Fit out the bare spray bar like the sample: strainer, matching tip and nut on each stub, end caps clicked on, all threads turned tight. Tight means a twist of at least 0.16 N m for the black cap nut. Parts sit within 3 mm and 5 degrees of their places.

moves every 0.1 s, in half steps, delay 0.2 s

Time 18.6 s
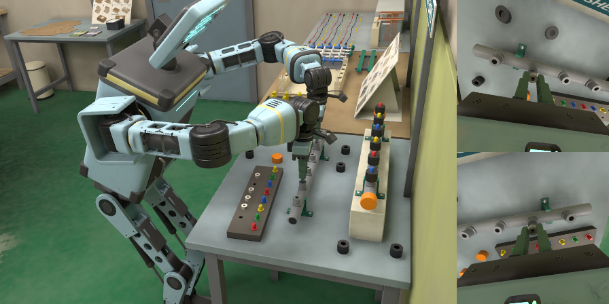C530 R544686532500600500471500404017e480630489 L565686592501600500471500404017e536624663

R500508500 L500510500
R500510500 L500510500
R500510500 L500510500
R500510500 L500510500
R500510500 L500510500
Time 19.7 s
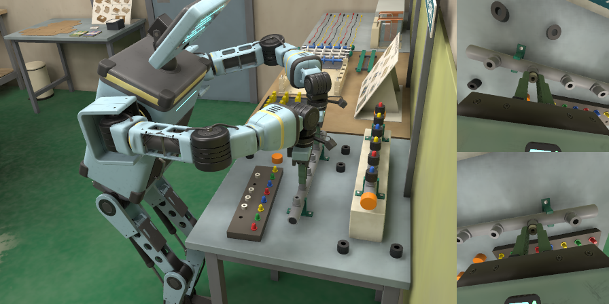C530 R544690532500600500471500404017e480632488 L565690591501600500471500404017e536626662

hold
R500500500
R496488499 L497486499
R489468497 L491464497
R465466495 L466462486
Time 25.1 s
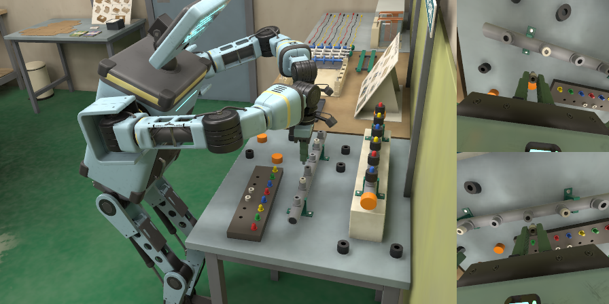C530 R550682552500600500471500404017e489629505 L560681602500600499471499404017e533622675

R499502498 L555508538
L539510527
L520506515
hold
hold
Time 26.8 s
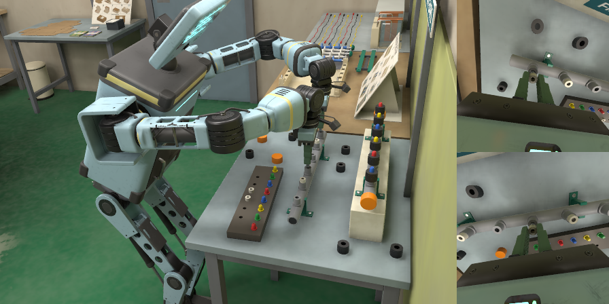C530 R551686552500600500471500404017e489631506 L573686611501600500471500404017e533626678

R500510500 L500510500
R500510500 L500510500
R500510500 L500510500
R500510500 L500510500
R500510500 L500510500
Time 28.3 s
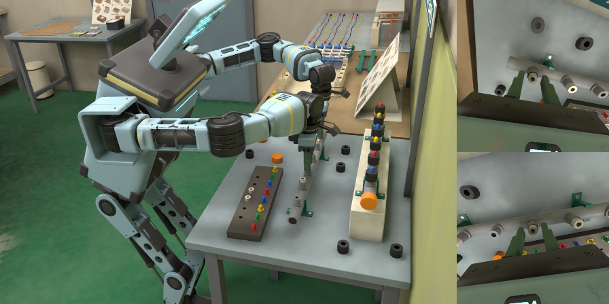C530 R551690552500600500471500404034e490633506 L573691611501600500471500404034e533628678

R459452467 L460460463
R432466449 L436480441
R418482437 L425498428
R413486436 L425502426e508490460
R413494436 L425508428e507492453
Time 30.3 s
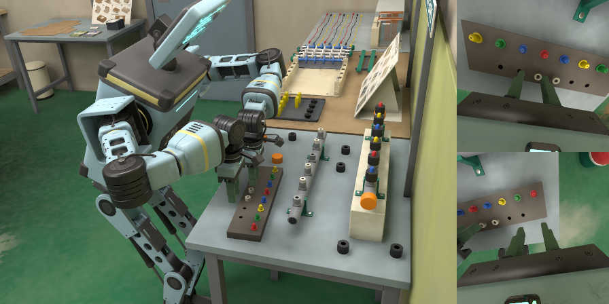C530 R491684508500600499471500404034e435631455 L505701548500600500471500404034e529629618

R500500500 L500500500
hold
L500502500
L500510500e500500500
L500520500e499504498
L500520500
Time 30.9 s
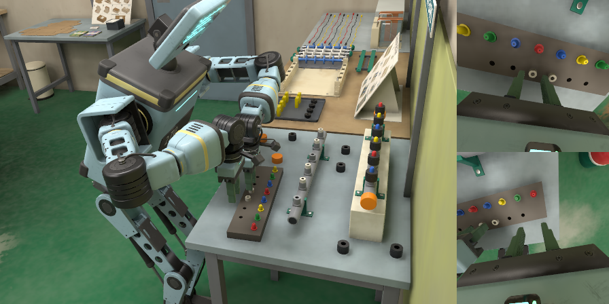C530 R491684508500600499471500404034e435631455 L504702547500600500471500404034e529629617

L501518502
L500514500
L500508500
L500504500
hold
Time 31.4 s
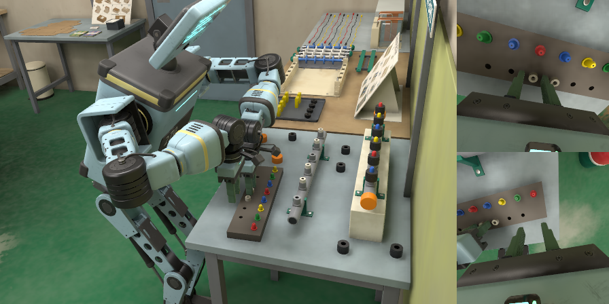C530 R491684508500600499471500404034e435631455 L504707547500600500471500404034e529631617

hold
L500500500499500498479
hold
L500500500500500500500
hold
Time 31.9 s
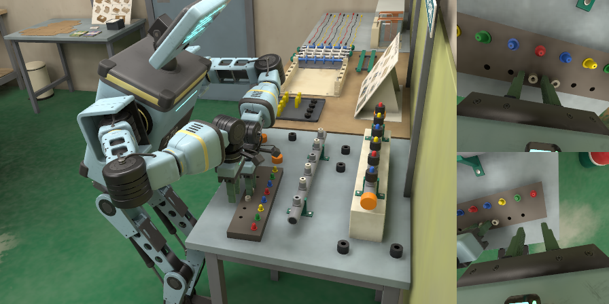C530 R491684508500600499471500404034e435631455 L504707547501600500471500404020e529631617

hold
hold
L500500500500500500495
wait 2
L500474500
L504448501
L520434508
R502502506 L538432519e509462533
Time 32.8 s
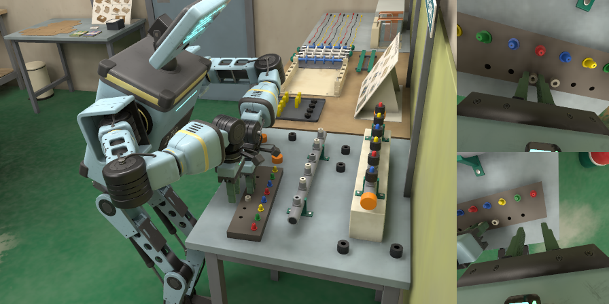C530 R491684508500600499471500404034e435631455 L504703547501600499471500404017e529629618

R510506528e527494510 L558440527e513464544
R520514552e556492521 L575450534
R529528575e575498530 L582462538
R529546587 L585476541
R528552583 L587476538
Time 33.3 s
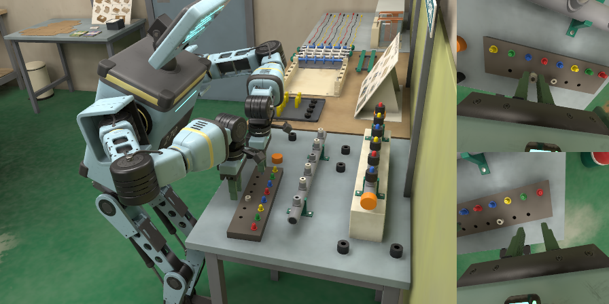C530 R494687516500600499471499404034e446631459 L519687553501600499471500404017e532621630

R525556574 L587482540
R518548555 L587486540
R512538536 L585492539
R505520515 L580498537e504502526
R501506504 L572502533
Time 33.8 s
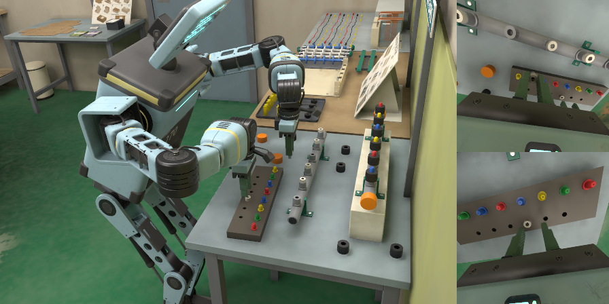C530 R501700535500600499471499404034e463637469 L543682564500600499471500404017e535622642

L555504526
L540508518
L520506510
hold
hold
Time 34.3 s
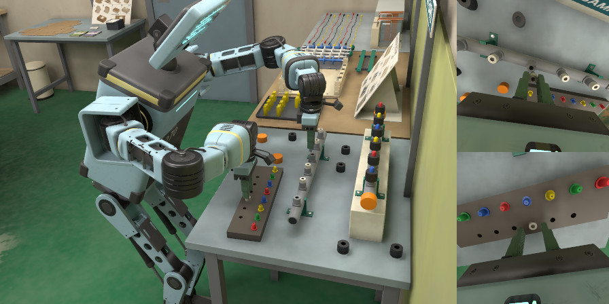C530 R501702536500600499471500404034e463638470 L558683571501600499471500404017e536624645

hold
hold
R500504500 L500504500
R500508500e500496500 L499508498
R500510500 L499510498
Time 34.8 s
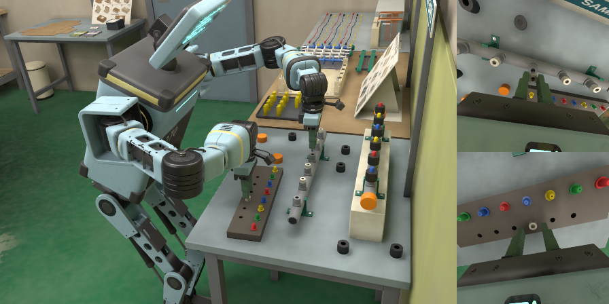C530 R501702536500600499471500404034e463638470 L558683572501600499471500404017e536624646

R500510500 L500510500
R500512500 L498512501
R500510500 L500510500
R500508500 L500510500
R500508500 L500510500
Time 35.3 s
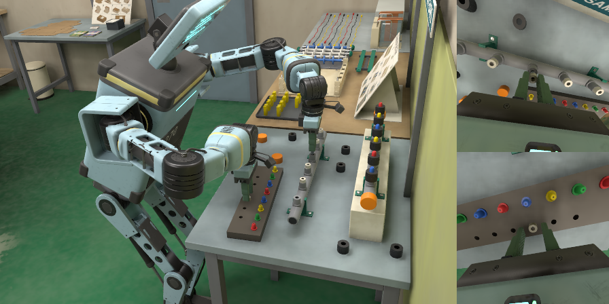C530 R501705536500600499471500404034e464638470 L558686571501600499471500404017e536625645

R500510500 L500508500
R500510500 L500508500
L500510500
L500510500
L500510500
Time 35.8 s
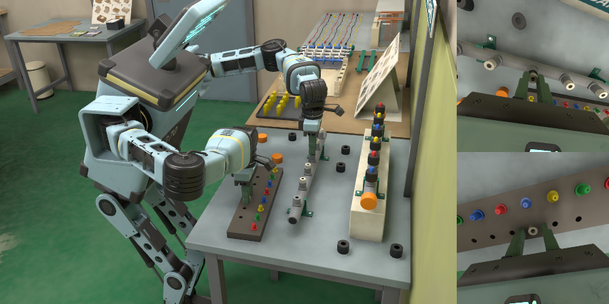C530 R501707536500600499471500404034e464640470 L558689571501600500471500404017e536627645

L500510500
hold
hold
hold
R500500500500500500479 L500500500500500500517
hold
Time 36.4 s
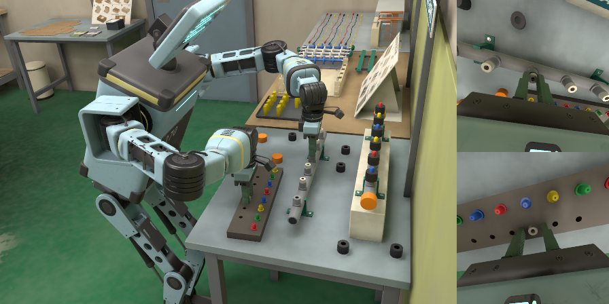C530 R501707536500600499471500404034e464640470 L558691571501600499471500404017e536628645

hold
hold
hold
hold
R500486500500500500495 L496490506
R500460500 L489470512
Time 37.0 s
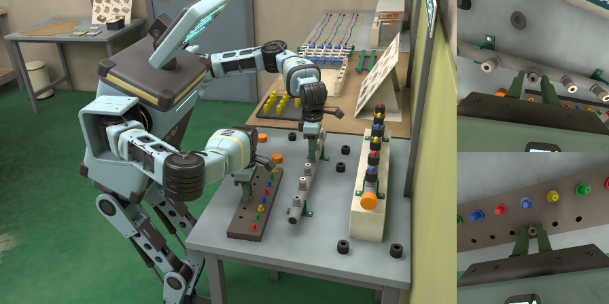C530 R501707536500600499471500404017e464640470 L558691571501600499471500404034e536628645

R512436492 L467466515500500500496e498474524
R531422479 L431482515e497474528
R552426466 L408504503e499488515
R569442454 L405520481e499496490
R579458446 L409532461
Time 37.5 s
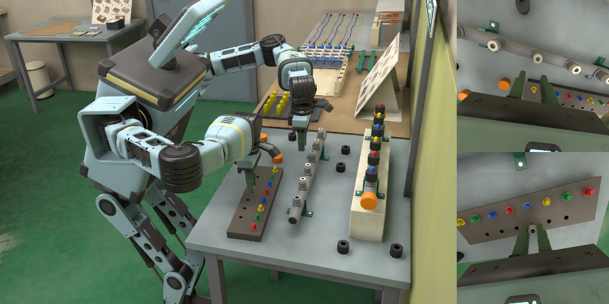C530 R507690532501600500471500404017e462631469 L545686574501600499471500404030e536623651

R584466442 L415536448
R582478443 L426540443
R579486446 L441540438
R567496454e518496517 L457536443
R552506466 L476528453e489512453
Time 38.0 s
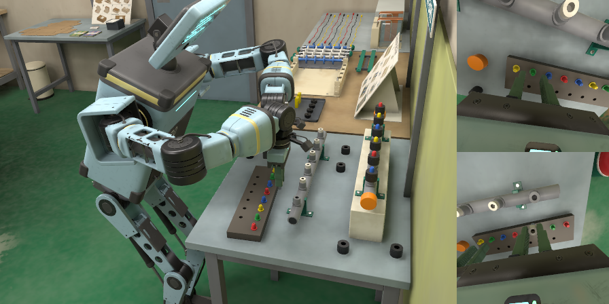C530 R529682517500600500471500404017e466629473 L523696561501600500471500404030e535627635

R531506479 L488518470
R513504494 L496508487
hold
R500500500
hold
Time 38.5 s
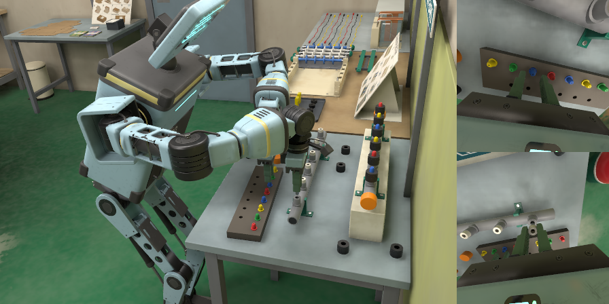C530 R537683512500600500471500404017e469629475 L520700554501600500471500404030e533629628

R500502500 L500502500
R498506501 L500506500
R499510503 L500510500
R498510501 L500510500
R500510500 L500510500
R500510500 L500512500
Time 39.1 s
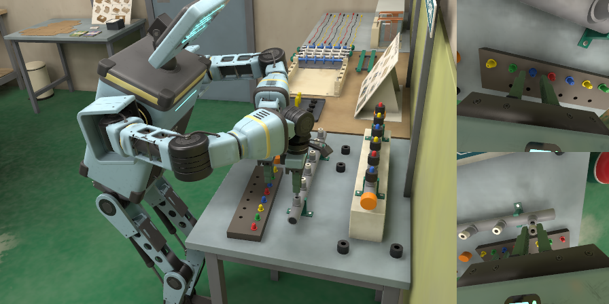C530 R537684512500600500471500404017e469630475 L520702553501600500471500404030e533630628

R501510502 L500512500
R500508500 L500510500
R500508500 L500510500
R500510500 L500510500
R500510500 L500508500
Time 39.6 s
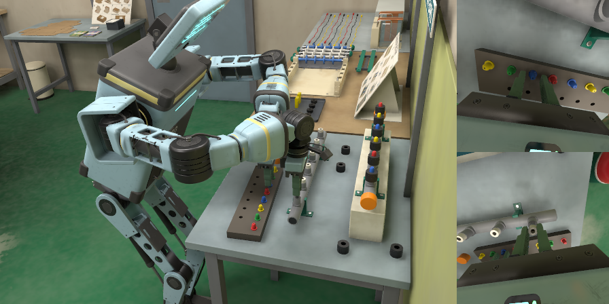C530 R537687512500600500471500404017e469631475 L520705554501600500471500404030e533632627

R500510500
R500510500 L500502500
R500510500
R500508500
hold
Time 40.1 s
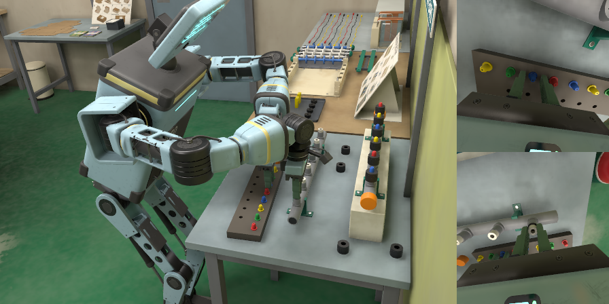C530 R537689512500600500471500404017e469633475 L520706554501600500471500404030e533632627

hold
R500500500500500500517 L500500500500500500479
hold
hold
hold
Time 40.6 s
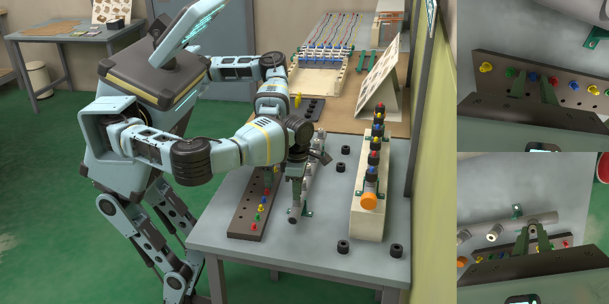C530 R537690512500600500471500404028e469633475 L520706554501600500471500404015e533632627

R498496501 L500494500
R496480501 L502472499500500500497
R489466504500500500496 L507448502
R460482513 L525432513e503462522
R434510524 L548426524e505460534
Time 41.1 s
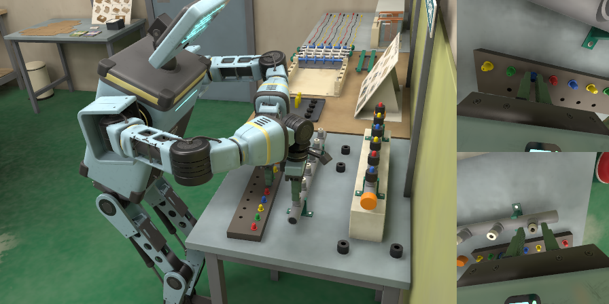C530 R536687512501600500471500404034e468631474 L520702553501600500471500404011e533630628

R425530527 L566434533e506470544
R427538527 L580442537e506476542
R434544522 L585458541e506486542
R443546519 L587468540e505494540
R460534513 L585476539e504496530
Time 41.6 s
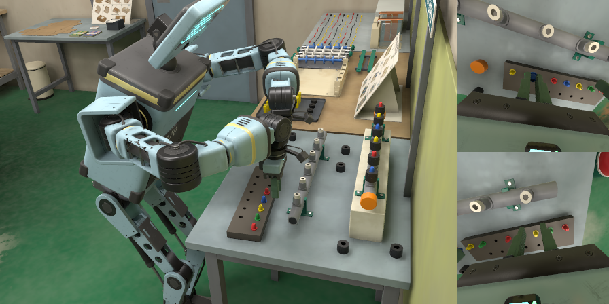C530 R518693519501600499471500404030e460634467 L536685561501600500471500404011e535622639

R473528509 L578488537e504502524
R487516504 L562498528e503504514
L545504521
L523502511
hold
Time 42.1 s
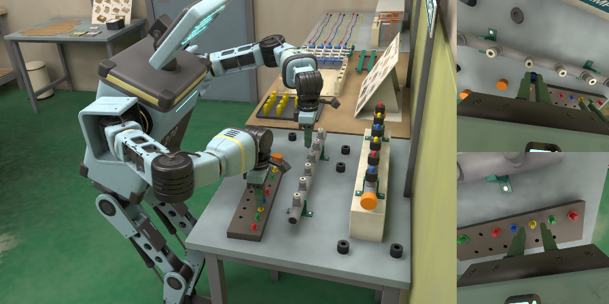C530 R510700521500600499471500404030e458637465 L557680571500600499471500404011e535622645

hold
hold
R501502502 L499502498
R501508502 L499506498
R500512500 L500508500
R500512500 L500510500
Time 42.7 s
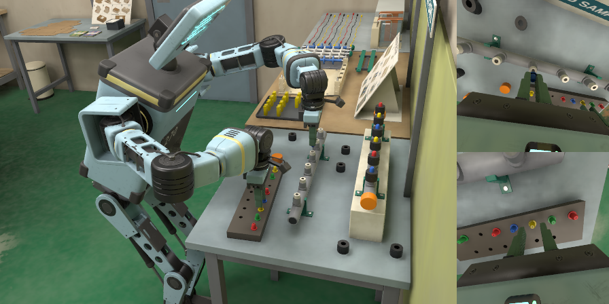C530 R510700521500600499471500404030e458637466 L558681571501600500471500404011e536623645

R500510500 L500510500
R498510501 L498510501
R498510501 L498508501
R500512500 L500508500
R500512500 L499510498
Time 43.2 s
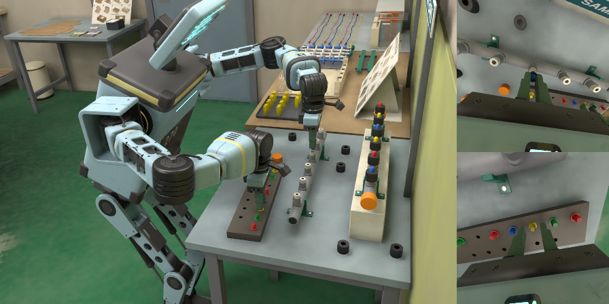C530 R510703522500600500471500404030e458639466 L558684572501600500471500404011e536624645

R500510500 L499510498
R500508500 L500510500
L500510500
L500508500
hold
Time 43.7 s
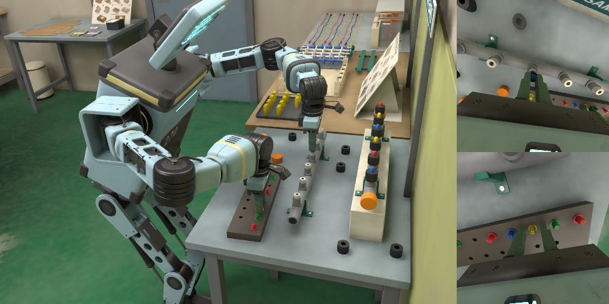C530 R510706521500600499471500404030e458640466 L558686571501600500471500404011e536626645

hold
R500500500500500500479 L500500500500500500519
hold
hold
hold
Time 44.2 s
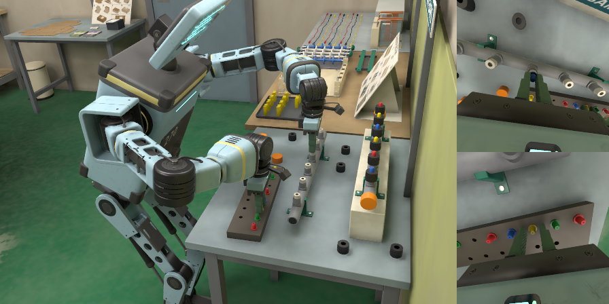C530 R510706521500600499471500404012e458640466 L558687571501600500471500404027e536626645

R500496500 L500496500
R501474502500500500497e500480500 L497474503
R506450504 L488456508
R522434516 L457474523
R540432531 L429504541e499486555
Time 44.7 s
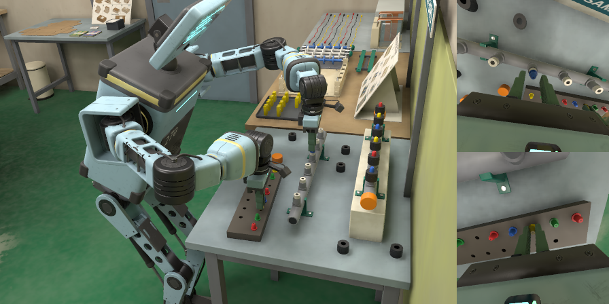C530 R511700522501600500471500404011e458637466 L557682572501600499471500404030e536623647

R556438542 L419524548e500494561
R567448549 L417534549e499504555
R573460554 L417542549e500514551
R575464555 L420542544e498508539
R576474557 L425550542
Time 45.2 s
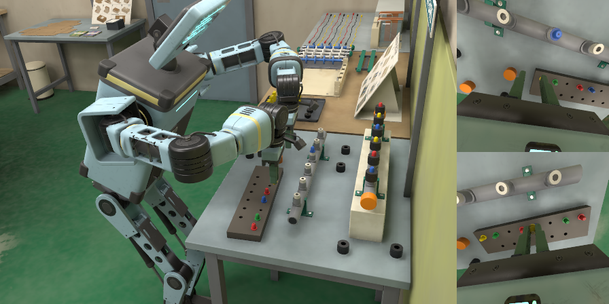C530 R526685533500600499471500404011e472629478 L536688584502600499471500404030e536623661

R578476556499500498500 L436546536
R573488554 L451542529
R565494548 L468530519
R553502537 L484516508
R538506525
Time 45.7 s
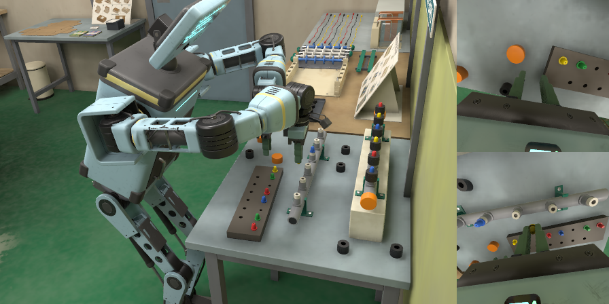C530 R546680548500600499471499404011e486628500 L520699593501600499471500404030e536627667

R519506513
hold
hold
hold
hold
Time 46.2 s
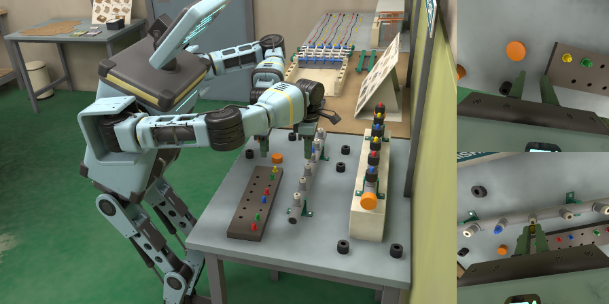C530 R551680552501600499471499404011e489629506 L519700593501600500471500404030e536628667

R500504500
R500508500
R500510500
R500510500
R500510500
R500510500
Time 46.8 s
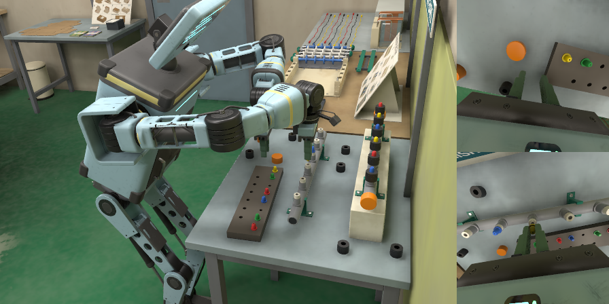C530 R551682552501600499471499404011e489630506 L520700593501600500471500404030e536628667

R500508500
R500508500
R500510500
R500510500
R500510500
